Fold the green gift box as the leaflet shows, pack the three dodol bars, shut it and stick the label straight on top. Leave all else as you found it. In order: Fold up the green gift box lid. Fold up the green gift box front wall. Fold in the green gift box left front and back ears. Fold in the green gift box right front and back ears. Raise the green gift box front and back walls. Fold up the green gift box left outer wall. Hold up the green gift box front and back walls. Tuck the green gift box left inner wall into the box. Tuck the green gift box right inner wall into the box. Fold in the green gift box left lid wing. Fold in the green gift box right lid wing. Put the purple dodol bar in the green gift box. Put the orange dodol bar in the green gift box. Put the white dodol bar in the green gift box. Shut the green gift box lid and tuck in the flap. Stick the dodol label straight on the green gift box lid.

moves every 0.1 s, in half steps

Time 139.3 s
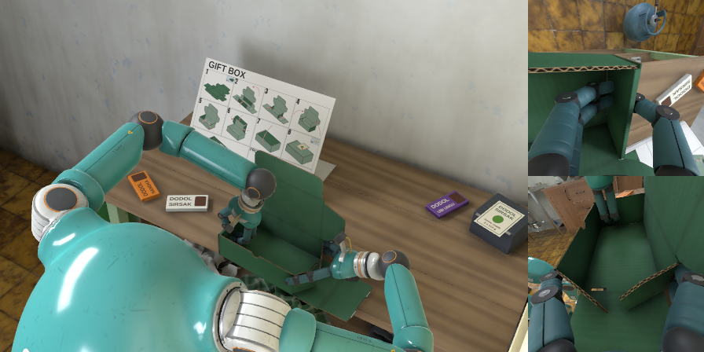C539 R527797533419540542550512586126t500418642i512578644m488577645e570766434 L479798557468592523424460552006t500513643i512490643m488490644e431726571

Lt500481491i500509497m500510496
Rt500505502i500498501m500496502
Rt500506503i500497502m500495503
Ri500496502m500494503
Rt500506503
Rm500495502 L507500495t500484493i500507498m500508498
Rt500505502i500498501m500496501 L507504495t500486494i500505498m500506498
Ri500499500m500497501 L507508495t500487495i500504499m500505499
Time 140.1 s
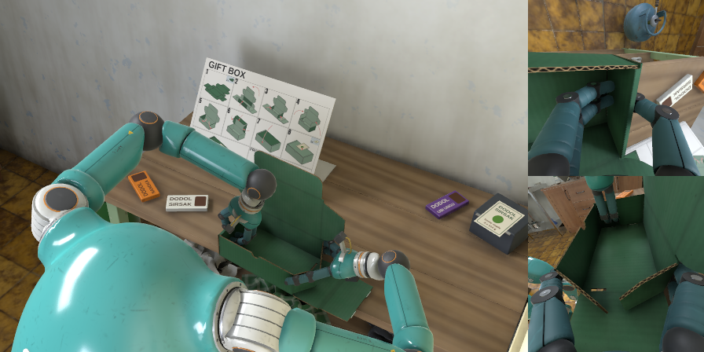C539 R527797533419540542551512585126t500418642i512577644m488577645e570766433 L479799556467592523424460552006t500514644i512491644m488490645e432726571

Rt500504502 L507510495t500488495i500503499m500504499
Rt500505502i500498501m500496502 L505510494t500488495i500502499m500503499
Rt500506503i500496502m500494503 L504512496t500489495i500501500m500502499
Rt500507503i500495502m500493503 L504514496
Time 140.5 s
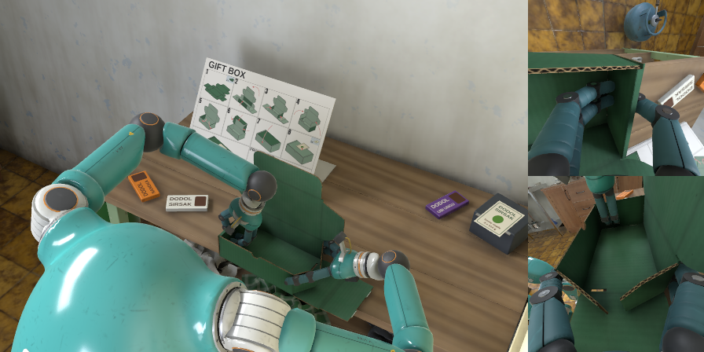C539 R527797533419540543551512585126t500419642i512578644m488578645e570766433 L480800556467592523424460552007t500515644i512491644m488491644e432727570

Rt500506503i500495503m500492503 L504514496
Rm500494502 L504514496i500500501m500500501
Ri500496502 Lm500499501
Rt500506503
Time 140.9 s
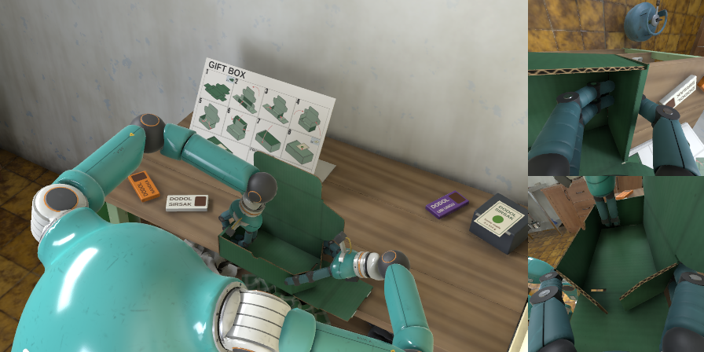C539 R527797533419540543551512585126t500418642i512578644m488577645e570766433 L480801556467592523424460552007t500515644i512490645m488490645e432728570

Ri500496502m500496502
Rt500505503i500497501 Lm500501500
Li500501499
Rt500505502i500498501m500496502
Rt500503501m500498501 L505504494498500498500t500493498
Rt500501500i500500501m500499500 L505496492t500499500i500500501m500499500
R496500502t500499499i500501499m500501499 L507492493494502495500t500501500i500499501
Rt500497499i500502499m500502499 L511494495493502491500t500502499i500497500m500497500
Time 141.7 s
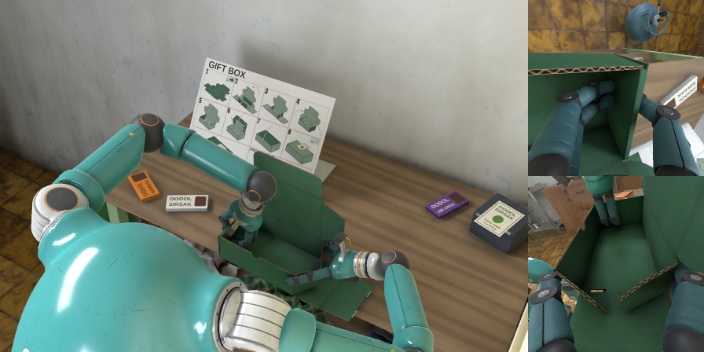C539 R527797533419540543551512585126t500417641i512580644m488578644e570766433 L480800556469593522424462553011t500518645i512490645m488490645e432727571

R500500498t500496498i500503498m500504498 L514498500491500487500t500502499i500496500m500496500
R513498489t500494496i500506496m500506496 L517500506490500485500t500504499i500491500m500491500
R530494479t500489491i500514490m500513490 L521500512490500485500t500515500i500482502m500482502
R548490469t500492493i500511491m500511492 L524500517490500485500t500523501i500475502m500475502
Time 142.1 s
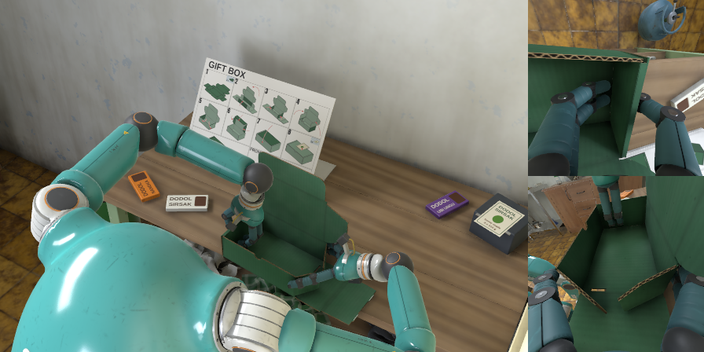C539 R529797531419540542551512585126t500410637i512586640m488584640e571765431 L484800557479597515421474555026t500524645i512481645m488481645e428728572

R548490469t500496496i500507495 L521500512491500487500t500527500i500471501m500471501
R526494481i500501499m500503498 L511500507t500527500i500470500m500470500
R507498495t500501501 Li500477500m500478500
hold
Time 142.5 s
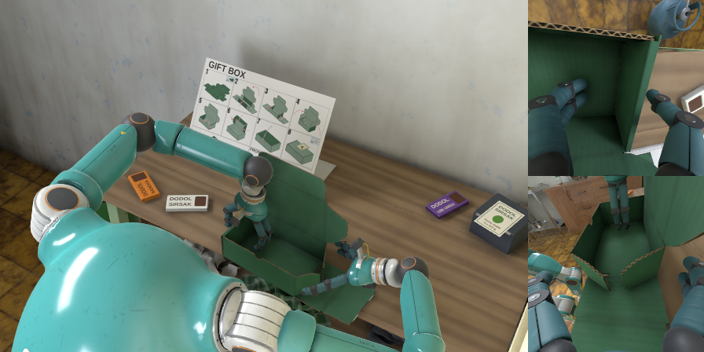C539 R536795526419540542551512585126t500406633i512592635m488592635e572763428 L487800558484598511419481556090t500556645i512448647m488448647e426729573

Lm500494500
hold
hold
R498502500
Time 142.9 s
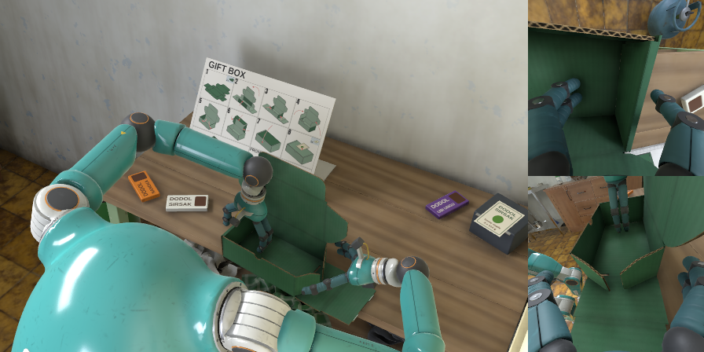C539 R536795526419540542551512585126t500407634i512592635m488592635e572763428 L487800558484598511419481556099t500559645i512442647m488442647e426729573

hold
hold
hold
R505498494495500491500t500508506i500494505m500493505 L514502500500502496500
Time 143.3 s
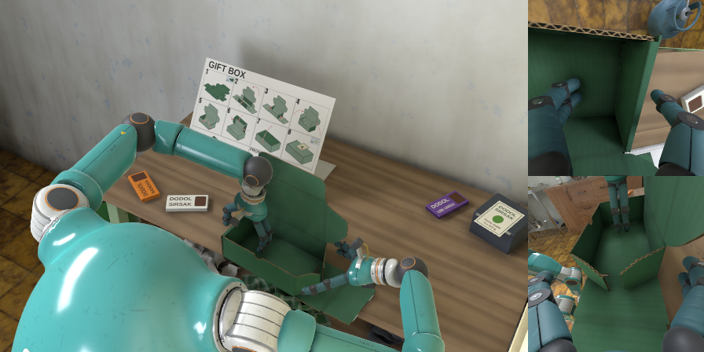C539 R536796526419541542551512585126t500407634i512592635m488592635e572763428 L487800558485598511419481556099t500559645i512442647m488442647e426729573

R507496491492502483500t500513509i500488508m500488508 L530504501501502492500
R509494491492502481500t500514509i500487509m500488508 L536504502501502490500
R509494491490502481500t500513507i500487508m500489507 L536506500501504490500
R509494493490502479500t500511504i500488505m500490505e514460498 L528512499503504490500
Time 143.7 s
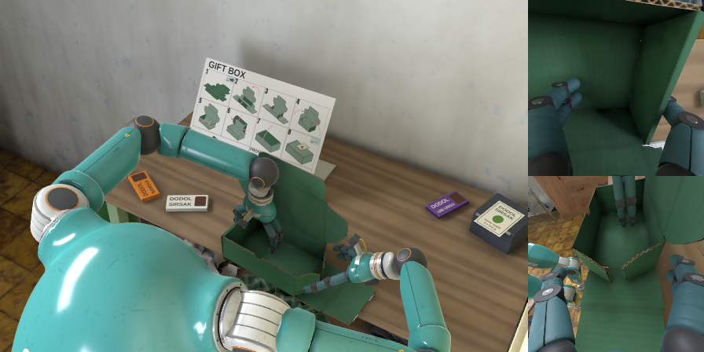C539 R538794524427555540554510584126t500423644i512578644m488579644e575756426 L495801559492599512420486558100t500559645i512442647m488442647e429730571

R509494491490502479500t500508502i500487503m500490504e514458500 L518518500
R509496491490500481500t500505501i500489501m500490502e512462499 L510522501
R509494491492502481500i500487500m500488501 L504524502498500500500
R509496493492502481500t500503500i500488500m500487500 L502524504495500506500i500498500
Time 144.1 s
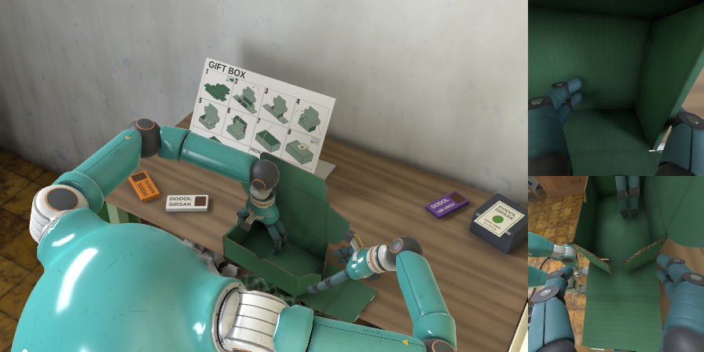C539 R540793522437568537556507582117t500429646i512562646m488565647e577747426 L497803559495599511420490559099t500560645i512444646m488442647e430732571

R511496493490502481500t500507500i500488500m500488500 L502524504491500511500i500497500
R511496493490500481500t500511500i500487500m500488500 L502522504488498515500t500499501i500496501e521506490
R511496493490500481500t500510500i500487500m500488500 L500518504490498517500t500498501m500499500
R511496493492502481500t500509500i500487500m500488500 L500518504490500517500i500495500
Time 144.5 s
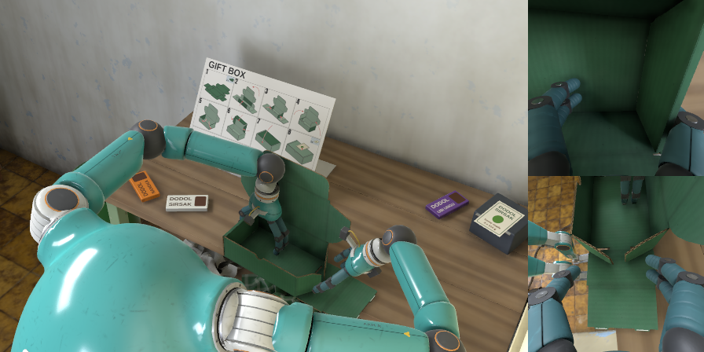C539 R542793520448579532558505581091t500441646i512547646m488550647e579742427 L498803559489599500421491560101t500560646i512441647m488442646e432732570

R511494493492502481500t500508500i500495500m500488500 L500518504490500517500
R509494493490502481500t500509500i500495500m500495500 L498518502494500515500i500500499
R509496495490502481500t500510500m500495500 Li500502500
R511496493490502481500t500510500
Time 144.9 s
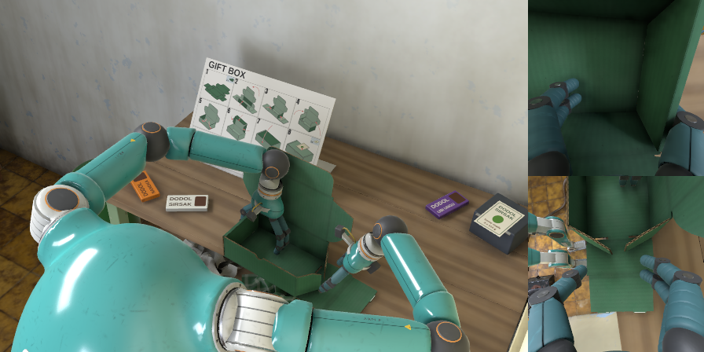C539 R544792518461588527560502580074t500451646i512541646m488542647e579737428 L498803559486599495421491561100t500559646i512441646m488442645e434733569

R511496495492500483500t500501500i500498500
R506498497495500489500t500507499i500492499m500491499 Lm500499502
R502500500498500496500t500503500i500500501m500499500
Rt500504500i500501500m500501500
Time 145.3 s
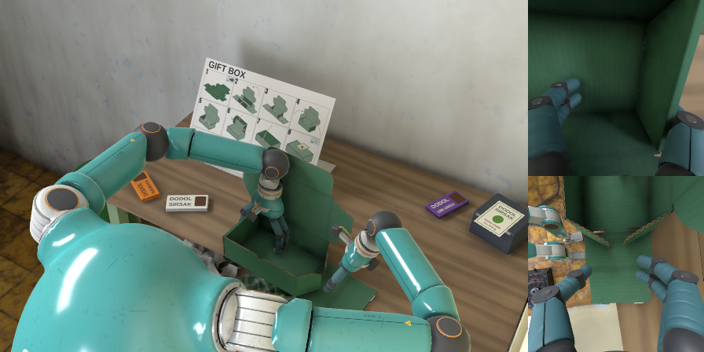C539 R545791517467591524560501580064t500457645i512538647m488537646e580736430 L498803559486599496421491561100t500559646i512442647m488442646e434733569

Rt500502500
hold
Ri500501500 Lm500499502
Lt500499500
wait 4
R504502502
hold
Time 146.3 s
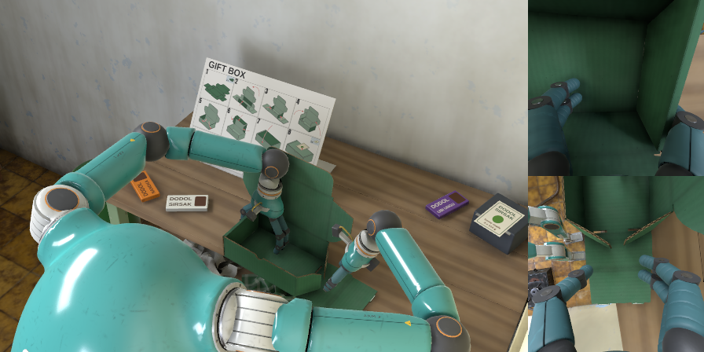C539 R545791517467591524560501580065t500458645i512540646m488540646e580736430 L498803559486599495421492561099t500559646i512442647m488442647e433733569

hold
hold
R487516513
R471528525 Lt500501500m500498501
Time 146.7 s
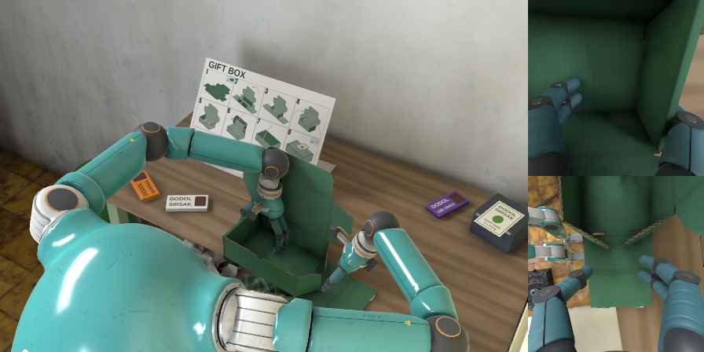C539 R543793519467591524560501580065t500458645i512540646m488540646e580737431 L498803559486599495421492561099t500559646i512442647m488442647e433733569

R460524532
R458512534500502498500
R458506534
R458504536500500500500
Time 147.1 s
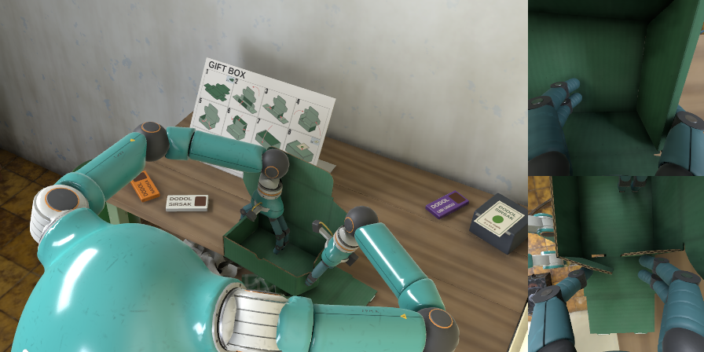C539 R533796526468592524560500580065t500459645i512540646m488540646e578743440 L498803559486599495421492561100t500560646i512442647m488442647e433733569

R458504534
R458502532
R460500532e489508541 Lt500499499m500498500
R467502528
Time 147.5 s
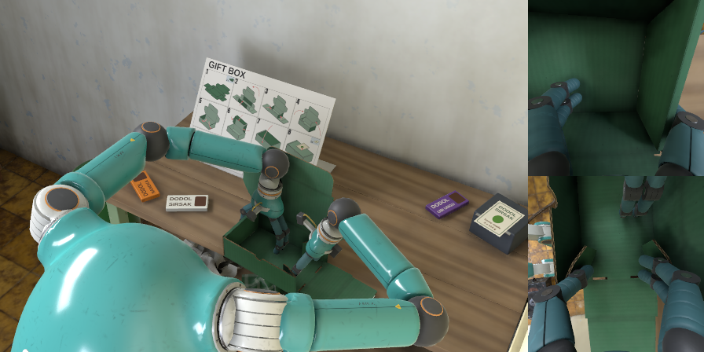C539 R525796533467591524560500580064t500459645i512540647m488540646e576747450 L498803559486599495421492561100t500559645i512442647m488442647e433733569

R480502518t500499500 Lm500497500
R498502504i500501500
R521498488t500498500
R539498472i500502500 Lt500500501m500498501
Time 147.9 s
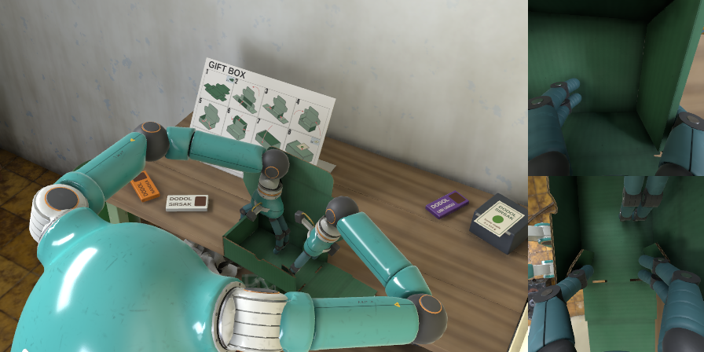C539 R526796532467591524560501580064t500459645i512540647m488540646e576747451 L498803559486599495421492561100t500559645i512442647m488442646e433733569

R548498465
R552496464
R550494465 Lm500498502
R546494467t500501500i500499500
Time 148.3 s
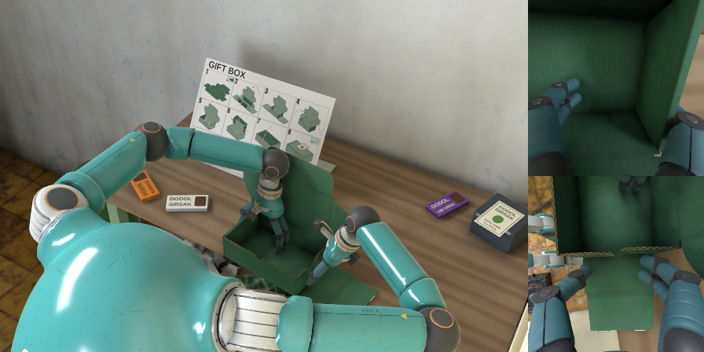C539 R536794524467591524560500580066t500458645i512541647m488540646e579742440 L498803559486599495421491561100t500559645i512442647m488442646e434733569

R530498479i500499500
R515500494
hold
hold
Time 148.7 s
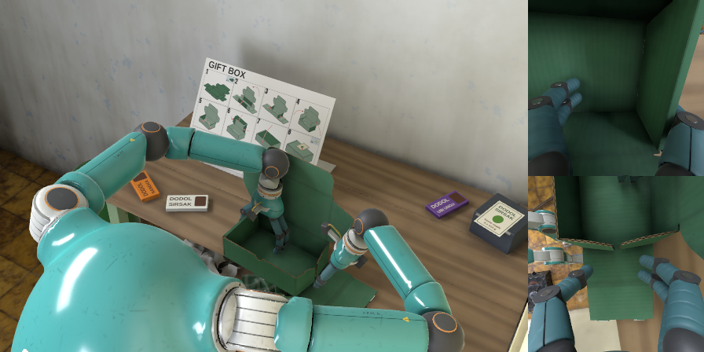C539 R539794522467591524560500580065t500458645i512541647m488540646e579740435 L498803559486599495421492561100t500559645i512442647m488442647e433733569

R502502500
hold
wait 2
Re498510500
Re494534499 Lm500497500
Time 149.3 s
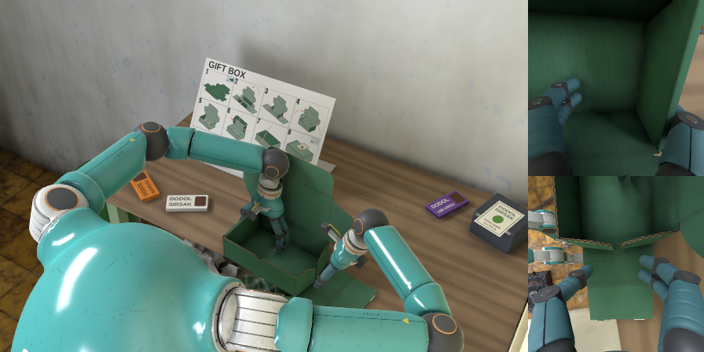C539 R539794522468591524560500580065t500458645i512541647m488540646e579741435 L498803559486599495421492561100t500559645i512442647m488442647e433733569

Re490552499
R502502502e486562502
Re481566506
Re477566507
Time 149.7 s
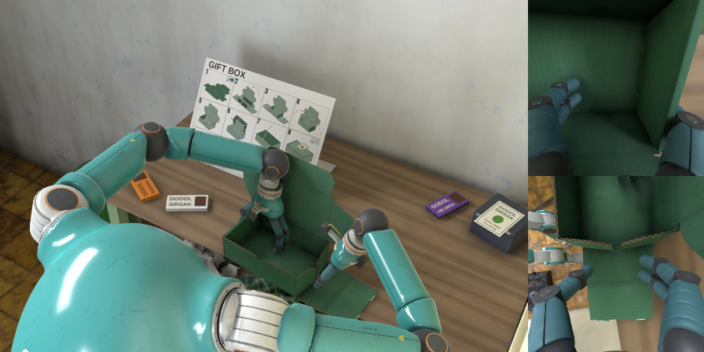C539 R539794522467591524560501580065t500458645i512541647m488540646e576754436 L498803559486599495421491561100t500559645i512442647m488442646e433733569

Re473566511
Re468566515
R502502502e466564518 Lt500499500m500498501
Re476542513
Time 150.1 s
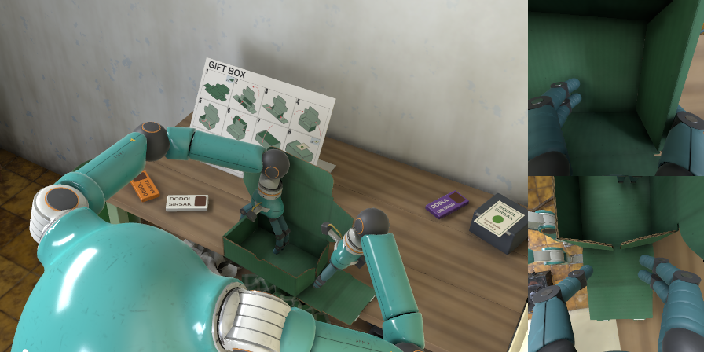C539 R539794522467591524561501580065t500458645i512541647m488540646e569768439 L498803559486599496421491561100t500559645i512442647m488442646e434733569

hold
hold
hold
R507504491515488494500t500508500i500492500m500492500
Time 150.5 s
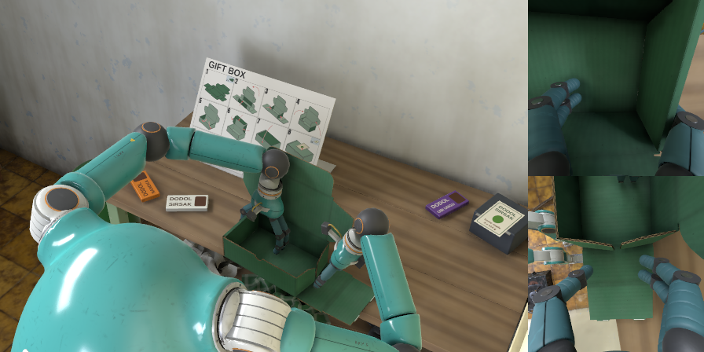C539 R539794521467591525560499580064t500459645i512540647m488540646e568770439 L498803559486599495421491561100t500559645i512442647m488442646e434733569

R513506477531476489500t500512500i500488500m500488500
R513506471536472488500t500512500i500488500m500488500
R513508473536472488500t500512500i500488500m500488500 Lm500498502
R515508475535472490500t500506499i500495499m500496499
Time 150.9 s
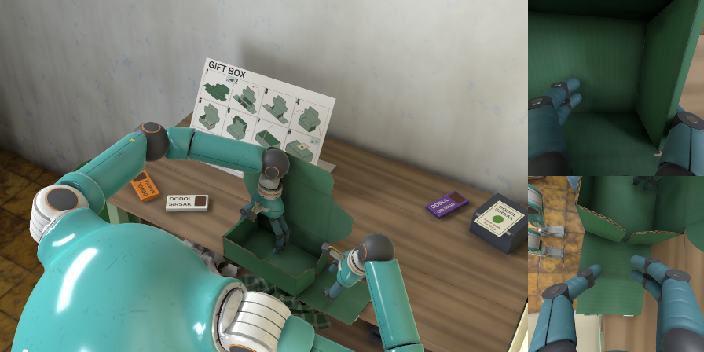C539 R542795516469585542541471587036t500473645i512527647m488526647e567771423 L498803559486599495421491561099t500559645i512442647m488442647e434733569

R515508474533472490500t500502500i500497500m500498500
R515508474536472488500t500504499i500497499m500497499
R513508475536472488500t500512497i500491498m500491498 Lt500500501
R513508475535472490500t500501500i500499500m500499500
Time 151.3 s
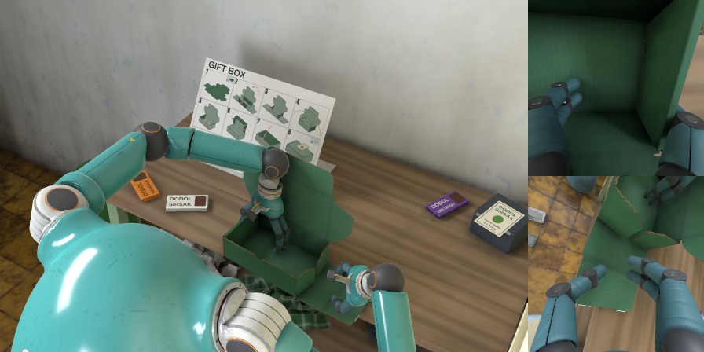C539 R545796510467575557519446582024t500480644i512521645m488521645e561774407 L498803559486599495421492561100t500559646i512442647m488442647e433733569

R515508475535472490500t500506498i500494499m500495499e456522443 Lm500497500
R517508474536472488500t500495502i500503502m500502502e455524451
R517508476536472488500i500502501m500502501
R515508475536472488500 Lt500500499
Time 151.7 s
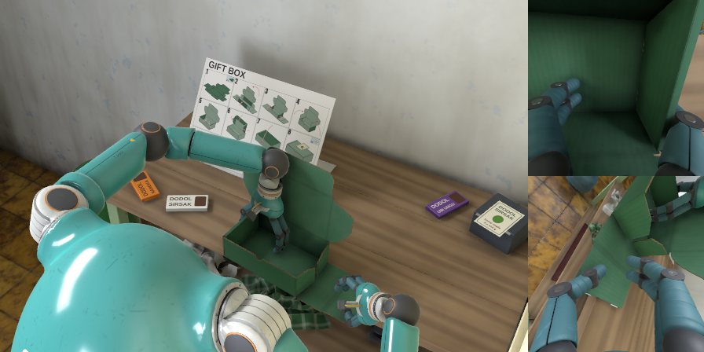C539 R548797504460561568497425566028t500477645i512522646m488522646e551778396 L498803560486599495421491561100t500559646i512442647m488442647e433733569

R517508476536472488500 L498520498
R519510476536474488500
R521510476535474490500
R529516473531480495500 Lt500499500
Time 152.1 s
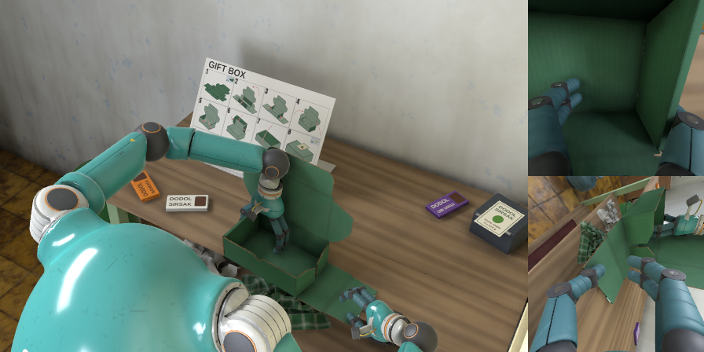C539 R552799498451546574480411542030t500476645i512523647m488523646e544783392 L498803559486599495421491561100t500560645i512442647m488442647e434733569

R539522474526486501500
R545528475522492504500
R545536479517498506500
R532544485509500507500
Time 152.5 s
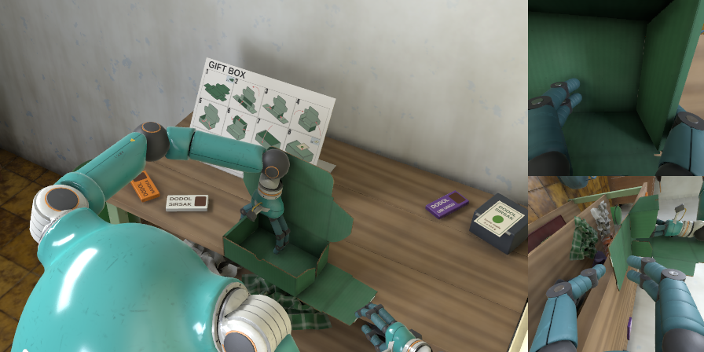C539 R561806492447533578482406527030t500476645i512523647m488523646e540787394 L498803559486599495421491561100t500559645i512442647m488442646e434733569

R515550496504500504500
R504554502
R498552504500500500500 Lt500499501
R498534502
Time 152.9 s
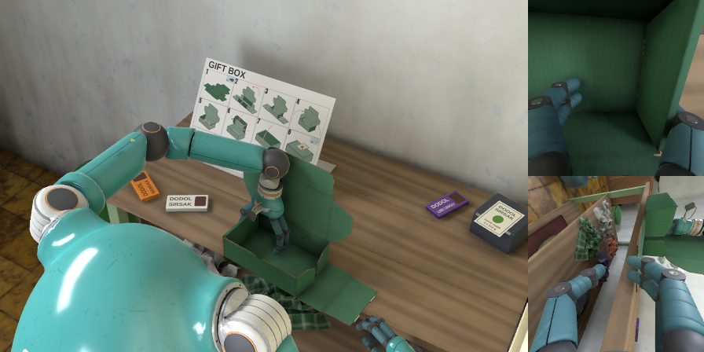C539 R561816492446531578483405526030t500476645i512523647m488523646e538791397 L498803559486599495421491561100t500559645i512442647m488442646e434733569

R502514502
hold
hold
hold
R487510511
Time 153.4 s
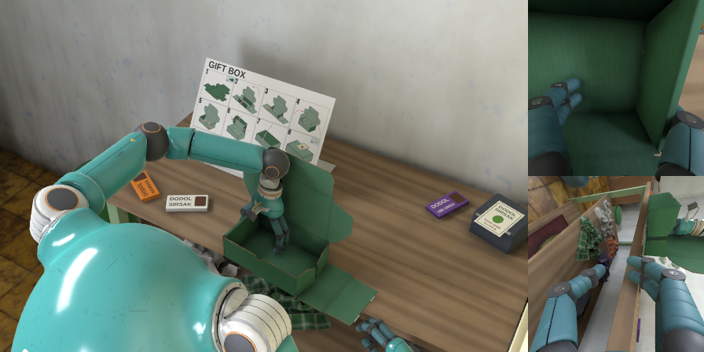C539 R561817492446531578483405526030t500476645i512523647m488523646e538791398 L498803559486599495421491561100t500559646i512442647m488442646e434733569

R471516523
R461514528500498500500
R457506527
R446504534 L498520496501500508500t500499500
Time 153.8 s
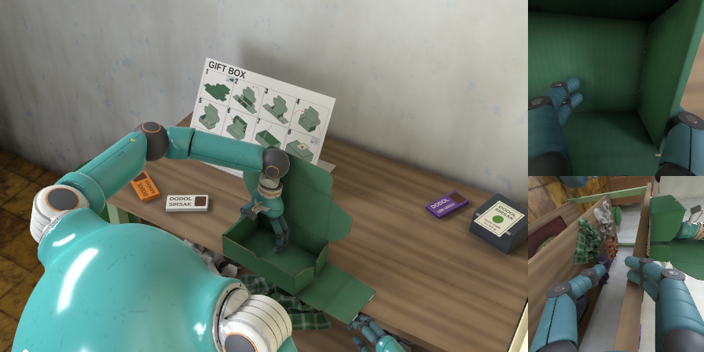C539 R555819496446530578483405525028t500476645i512520645m488523646e534793398 L498803560486599496421491561101t500561645i512442647m488444647e433733569

R437502541i500504502
R443498538i500504502 Lm500494500
R448498530i500504501 Lt500496500
R452498529i500501500 L499520492m500494500
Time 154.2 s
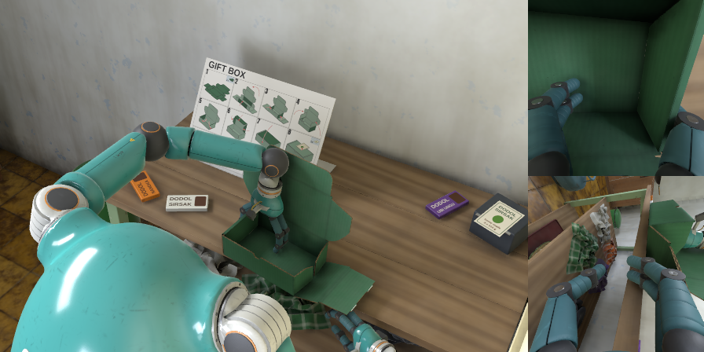C539 R543819504445531577482405526030t500476645i512523647m488523646e530796400 L498803560486599495421492561100t500560645i512442647m488443647e433733569

R457496525 Lt500497501
R476488515i500499500 Lm500494501
R496482504498500498500 Lt500498501
R504476498494500497500 Lm500493501
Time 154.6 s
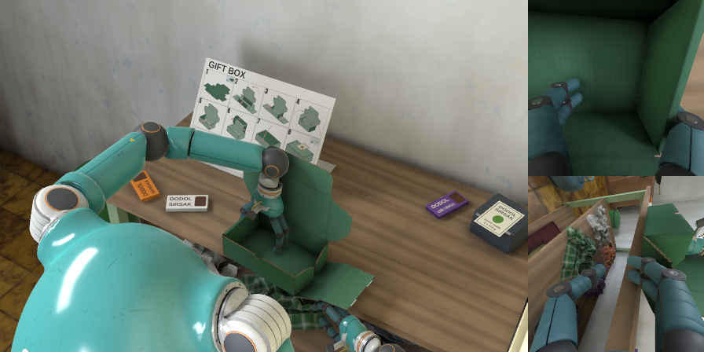C539 R537816507445532577482405526030t500476645i512523647m488523646e528797400 L498803560486599495421492561099t500559645i512442647m488443647e433733569

R504470498492496495500 Lm500493500
R504468500493486493500
R504468504492476495500
R501468508492472495500
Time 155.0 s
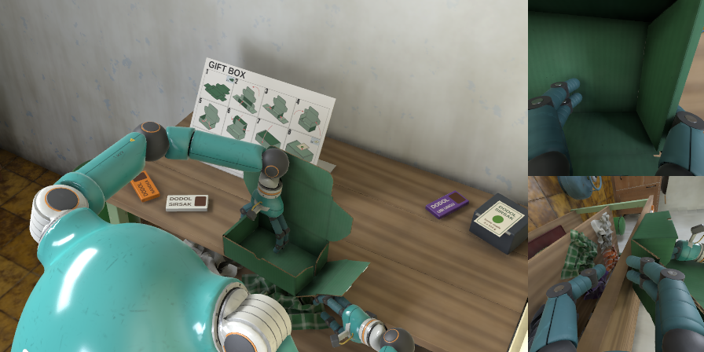C539 R537809507440538570475408529029t500476645i512522647m488523646e537793401 L498803560486599495421492561099t500558646i512442647m488442647e433733569

R499470512493472493500
R496472514493474493500i500502500
R496472518493478493500 Lm500493499
R494474521493486491500 Lt500499500
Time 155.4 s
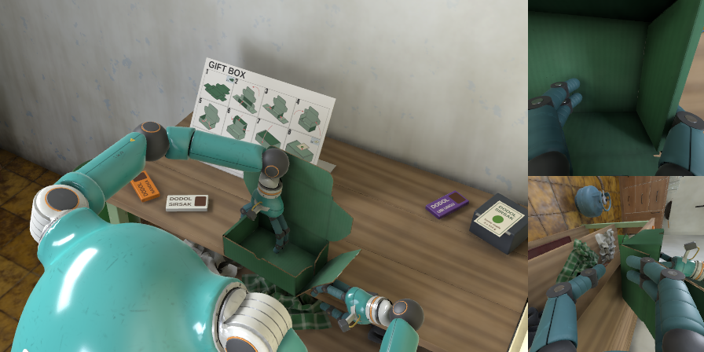C539 R536803510430545555465411528029t500476645i512522647m488523646e548789410 L498803560486599495421492561099t500558646i512442647m488442647e433733569

R489478523493496491500
R489484525495500493500
R491486525496500496500
R494490521496500496500 Lm500493500
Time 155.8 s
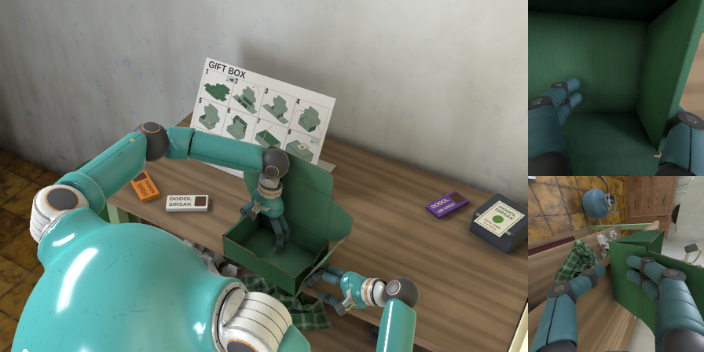C539 R534799515431551551459414531029t500476645i512523647m488522646e552787416 L498803560486599496421491560099t500558645i512442647m488442646e433733569

R494494515m500501501 Lt500500501
R497498510498500498500
R499500506
Lt500499500
